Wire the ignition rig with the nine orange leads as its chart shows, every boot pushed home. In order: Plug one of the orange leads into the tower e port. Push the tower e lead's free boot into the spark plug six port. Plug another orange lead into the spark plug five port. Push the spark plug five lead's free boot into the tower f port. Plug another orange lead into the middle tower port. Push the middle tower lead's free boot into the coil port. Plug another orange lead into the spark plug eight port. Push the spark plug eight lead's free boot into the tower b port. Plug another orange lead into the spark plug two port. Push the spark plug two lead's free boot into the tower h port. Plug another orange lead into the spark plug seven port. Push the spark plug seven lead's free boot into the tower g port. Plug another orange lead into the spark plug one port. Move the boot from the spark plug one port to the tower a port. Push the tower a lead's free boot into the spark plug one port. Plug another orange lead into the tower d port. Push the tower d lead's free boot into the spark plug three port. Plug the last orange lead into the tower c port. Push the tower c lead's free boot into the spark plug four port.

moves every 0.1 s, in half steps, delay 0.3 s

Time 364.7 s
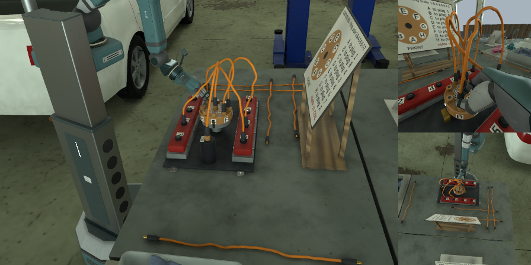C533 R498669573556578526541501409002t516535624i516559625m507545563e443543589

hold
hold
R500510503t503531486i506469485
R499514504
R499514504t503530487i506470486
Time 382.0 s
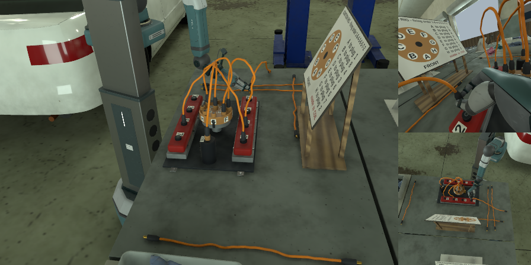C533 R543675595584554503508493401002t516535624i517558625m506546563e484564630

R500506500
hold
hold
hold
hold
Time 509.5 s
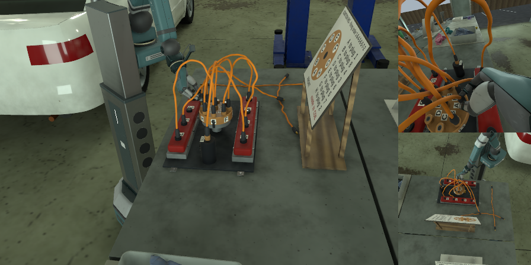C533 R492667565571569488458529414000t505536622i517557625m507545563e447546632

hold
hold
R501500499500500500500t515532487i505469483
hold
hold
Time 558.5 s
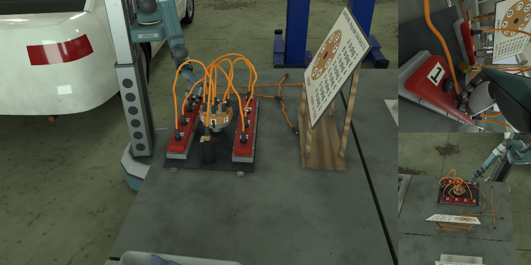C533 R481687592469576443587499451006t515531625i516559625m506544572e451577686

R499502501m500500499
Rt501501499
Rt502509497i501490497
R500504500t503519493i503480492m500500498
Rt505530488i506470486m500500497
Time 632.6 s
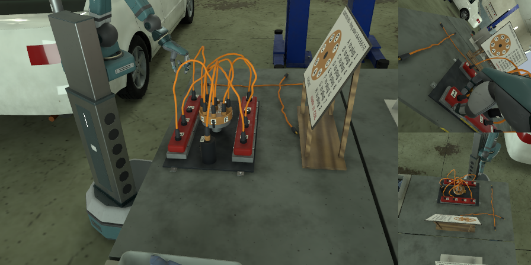C533 R470663628494599486595501469016t515525625i515568625m506543574e390548672

R493488505516524503500
R496494502509514502500
hold
R500500500
R500500500500500500500
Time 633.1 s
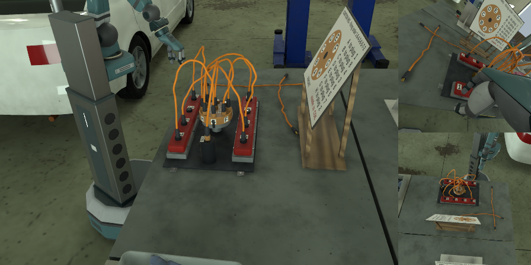C533 R466656633491599513580515442016t515525625i516569625m506543574e384547675

hold
R500500500 B504500505
B511500516
B520501530
B529501544
B538502555
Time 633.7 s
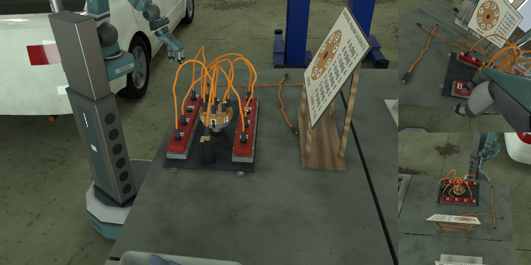C533 R466656634492599515579516441016t515525625i516569625m506543574e385547677

R500500503 B544502565
R502500504 B549503572
B551504577
B553504579
B553504577
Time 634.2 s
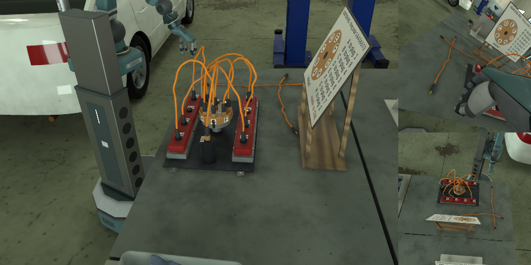C533 R482656667489599513589516457016t515525625i516569625m506543574e395547695

B551503573
B546503568
B540503559
B533502548
B525501535
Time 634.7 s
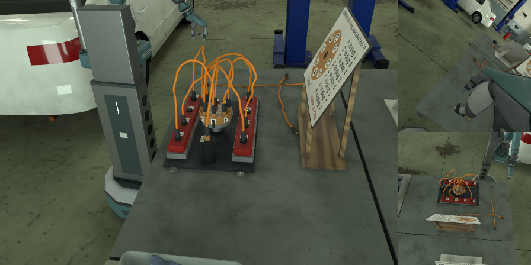C533 R493656719486599509597516483016t515525625i516569625m506543574e401547722

B515501522
R500500497
B494501506
R500500497 B481500511
B468500521
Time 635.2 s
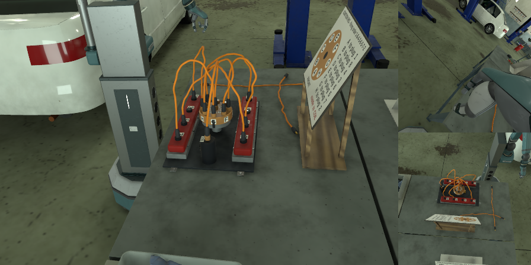C533 R493656746484599507599516496016t515525625i516569625m506543574e402547733

B457499528
B448499533
R500500500 B441498538
B435498540
R500500500 B432497541
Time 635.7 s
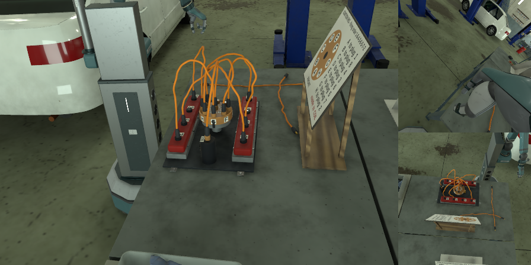C533 R490656738484599507599516500016t515525625i516569625m506543574e400547722

B432497541
B434497540
B439498535
B447498530
B456499526
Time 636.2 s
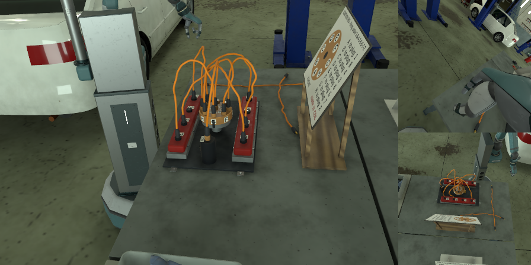C533 R484656718483599504598516514016t515525625i516569625m506543574e397547690

B467499519
B479499512
hold
R500500503
hold
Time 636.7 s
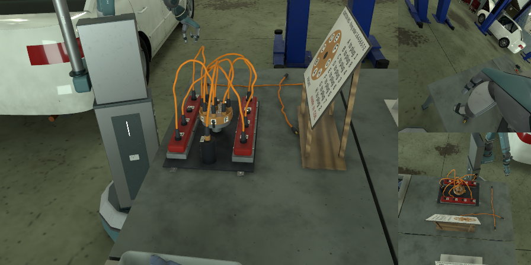C533 R481656701483599503596516525016t515525625i516569625m506543574e397547662

hold
hold
hold
R501500501
R512504495501504499500
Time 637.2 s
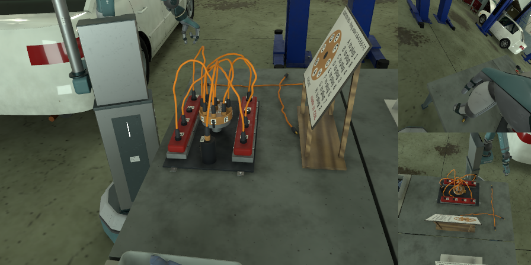C533 R481656700483599502595516525016t515525625i516569625m506543574e397547662

R526508489503510500500
R543512485504514498500
R558516480505518497500
R575520473507524495500
R590524468508528494500
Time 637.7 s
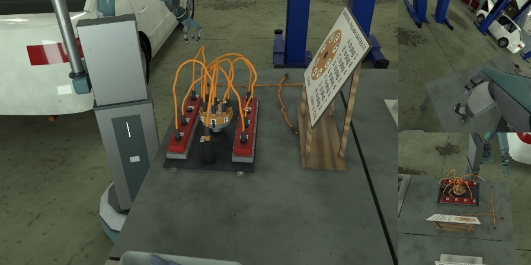C533 R485657699483599504597515521016t515525625i516569625m506543574e402547663

R607528467510528492500
R617532465511528491500
R620534465511528491500
R621534467512528489500
R622534469512526489500
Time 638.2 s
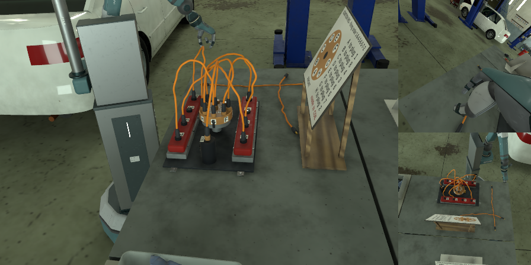C533 R507663693489598515599511500016t515525625i516569625m506543574e422552667

R622534469512526489500
R622534469512524489500
R620534468512524489500
R620534468512524489500
R620536468514524488500
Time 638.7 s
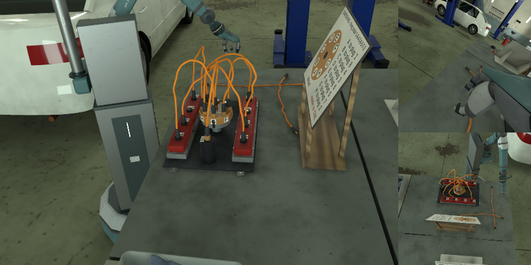C533 R536671687500597525598506480016t515525625i516569625m506543574e441561667

R620536468514522488500
R620534468514520488500
R620532465514520488500
R617532465512518489500
R609532469511516488500
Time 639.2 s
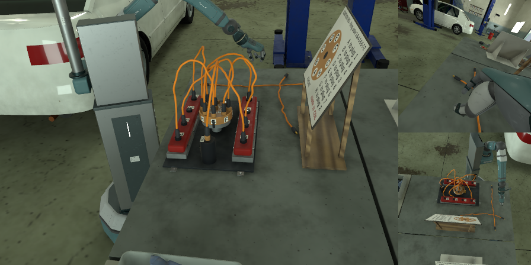C533 R567680680513593535592502461016t515525625i516569625m506543574e462580665

R595530472509514490500
R577528478508512491500
R560528481507508493500
R539528487
R521524492501502496500
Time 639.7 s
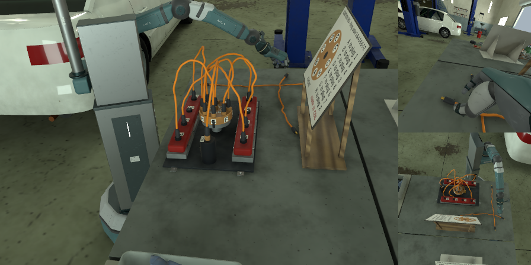C533 R598689672526587542585500447016t515525625i516569625m506543574e478613662

R510514495501502496500
hold
hold
hold
hold
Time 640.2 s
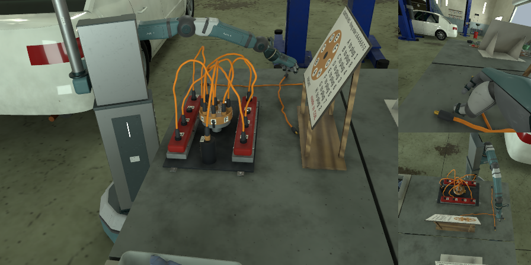C533 R605694670530585543583499444016t515525625i516569625m506543574e480625661

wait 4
R499500501
hold
hold
hold
R495500509500498500500
R488502519
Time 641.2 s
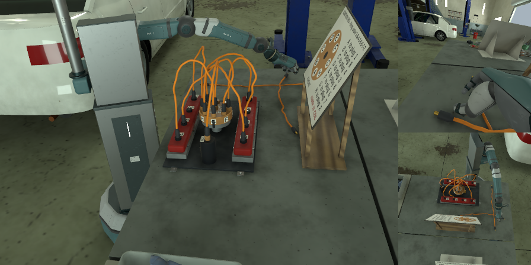C533 R606694670531585543583498444016t515525625i516569625m506543574e480625661

R482508532500496500500
R479514538499494501500
R484524536
R492530527500496500500
R497530516
R500522508
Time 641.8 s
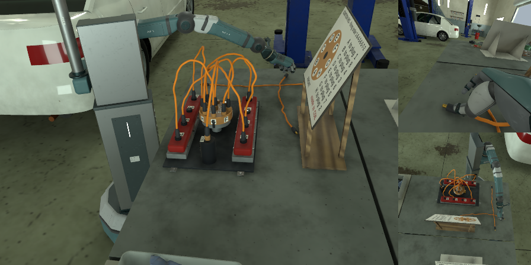C533 R602697677529585543585498447016t515525625i516569625m506543574e479621664

R502512504
hold
hold
hold
Rt500506500i500496500
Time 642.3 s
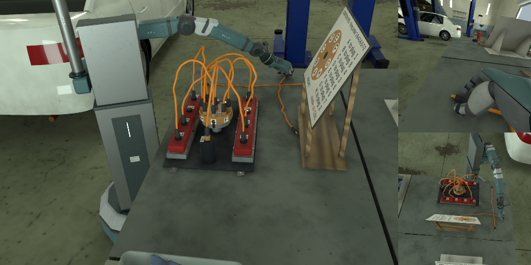C533 R602702680529585544585498448016t515525625i516569625m506543574e480624665

hold
hold
Rt500505500i500496500
Rt500505500i500496500
Rt500505500i500496500
Rt500505500i500496500
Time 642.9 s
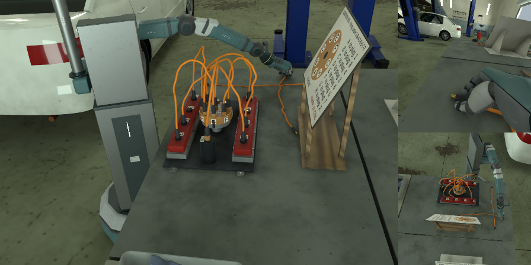C533 R602702680529585544585498448008t515531625i516565625m506543574e480624665

Rt500502499i500499499
Ri500499499m500500499
Rm500500498
hold
R499504499m500500498
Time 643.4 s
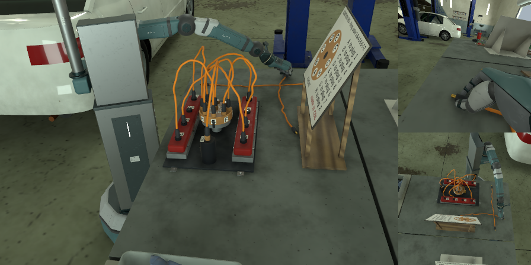C533 R602702680529585544585498448004t515534625i516563625m506543574e480624665

R499506499
R500506500
R500506500
hold
hold
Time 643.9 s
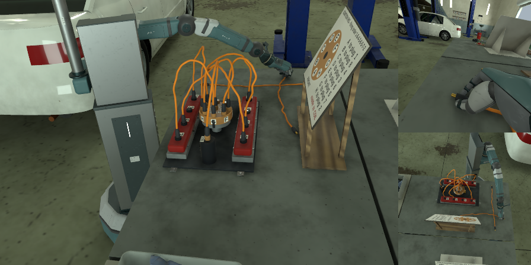C533 R601703680529585544585498448004t516534624i516563625m506544572e480625665

hold
Rt499504499i500495499
R500506500t500513496i502486496m500500499
Rt501524490i504475490m500500497
R500508500t502531486i505470486
Rm500500497
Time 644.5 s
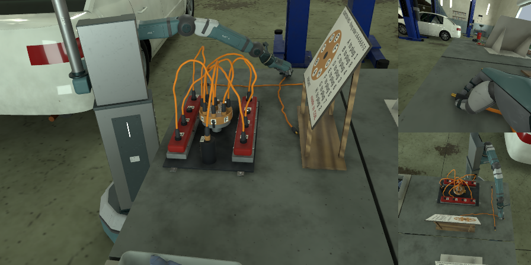C533 R601703680529585544585498448004t516535624i516563625m506544572e480625665

Rt502530486i505471486m500500497
Rm500500497
Rm500500497
hold
Rm500501498
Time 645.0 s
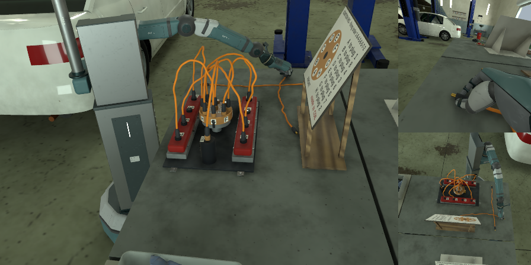C533 R601703680529585544585498448001t516536624i517561625m506544568e480625665

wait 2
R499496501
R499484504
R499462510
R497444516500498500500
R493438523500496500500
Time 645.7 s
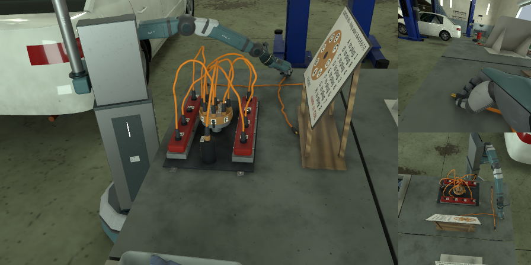C533 R601702680529585544585498448001t515537624i517561625m506545564e479624665

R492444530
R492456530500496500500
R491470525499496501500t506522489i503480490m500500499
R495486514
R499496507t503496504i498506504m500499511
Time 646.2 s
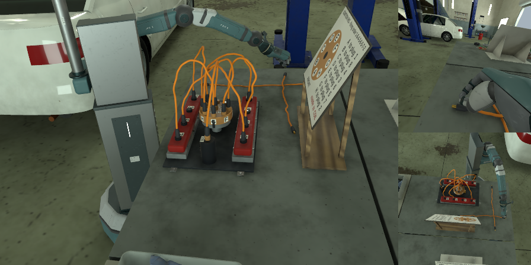C533 R600688686528585545587498450000t512545621i518552622m506545564e477612668

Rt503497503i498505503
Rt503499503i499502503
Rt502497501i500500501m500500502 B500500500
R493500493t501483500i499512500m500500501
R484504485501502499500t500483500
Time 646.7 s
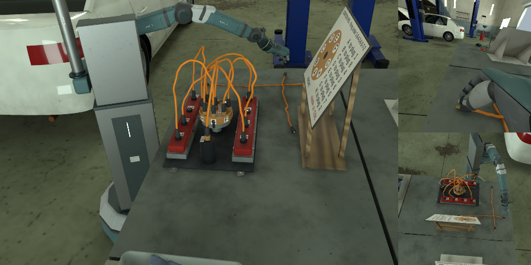C533 R599687688527585545587499451000t514542624i516556625m506543573e477611668

R475504474503506497500
R464506468504508496500
R466506469504506496500
R472506475503506497500
R484506485
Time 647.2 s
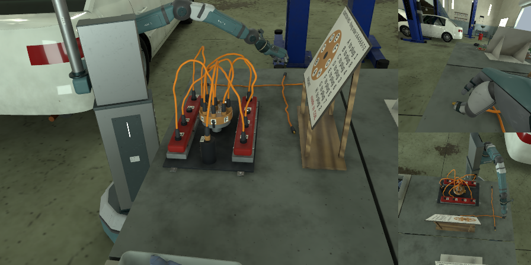C533 R594687683530584546585498448015t515526625i515568626m506543575e475604667

hold
R499500499
hold
hold
R500500500
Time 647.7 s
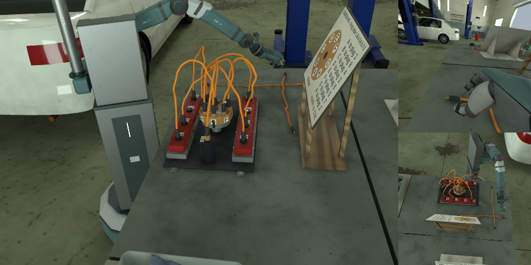C533 R591689680532583546584497446016t515525625i515568626m506543575e474600665

R500500503
R498500509 B498500499
R498500511 B495500497
R498500509501498499500 B494500496
R500500503
R500500503500500500500
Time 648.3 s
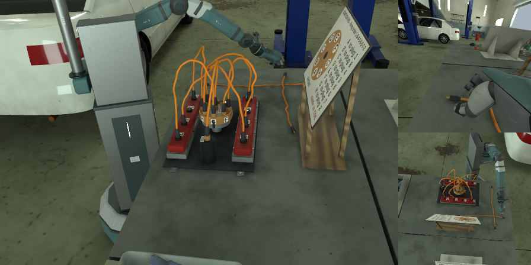C533 R590688681532583546584497446016t515525625i515568626m506543575e474600665

R500500506
R499498507
R497498506500498500500
R497500506
hold
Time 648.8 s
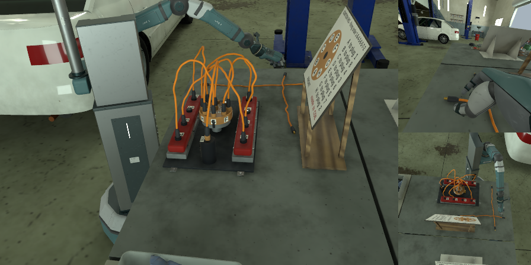C533 R591688679532583546584497446016t515525625i515568626m506543575e474600664

R500500500
R500498497
hold
R501500499
R500500506
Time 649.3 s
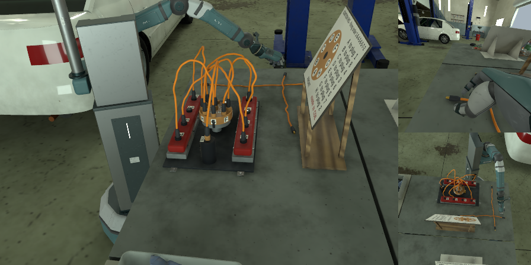C533 R590688680532583546584497447016t515525625i515568626m506543575e474600664

R500500518500498500500
R502500534501496499500
R504504552500492497500
R504506571500490497500
R506506589500488497500
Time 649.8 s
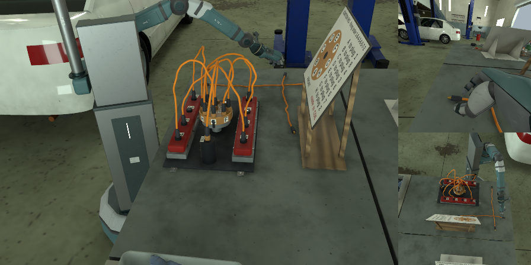C533 R591688683532582547585497448016t515525625i515568626m506543575e474600665

R508504602503486497500
R507506609503486497500
R507504606503486497500
R505504593501488496500
R503504578501490496500
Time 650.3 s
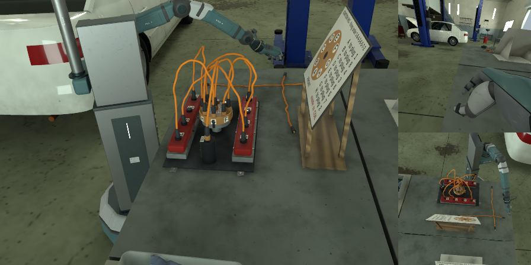C533 R592690703529582550590495456016t515525625i515568626m506543575e475605672

R503502559503492497500
R504500541
R501500523
hold
hold
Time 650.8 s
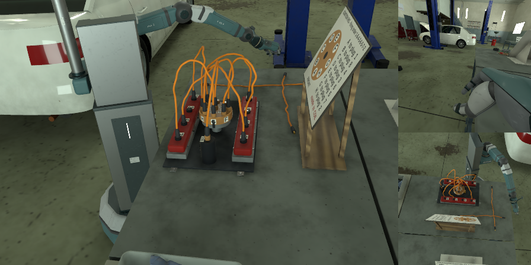C533 R594690724526580554593493464016t515525625i515568626m506543575e475614681

hold
B498500500
B488500498
B473500496
B458500492
R501498493500500500500 B447501489
